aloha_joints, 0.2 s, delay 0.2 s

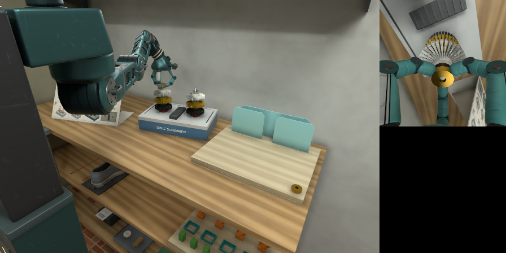R joints -32 80 32 -36 -93 -122, 644 276 1005, 0 0 -100, -82 57 0, 27, tips 0 -22 135, 18 11 135, -20 11 136. Torso joints 557. Base. Camera -215 -488 1366, 73 51 -45, 57 -82 0
[-0.557, 1.399, 0.563, -0.630, -1.630, -2.123, 0.18, 0.000, -0.022, 0.135, 0.018, 0.011, 0.135, -0.020, 0.011, 0.136, 0.557, 0.000, 0.000, 0.000]

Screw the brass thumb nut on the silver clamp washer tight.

[-0.557, 1.417, 0.523, -0.637, -1.626, -2.089, 0.22, 0.000, -0.025, 0.135, 0.020, 0.012, 0.134, -0.022, 0.013, 0.135, 0.557, 0.000, 0.000, 0.000]
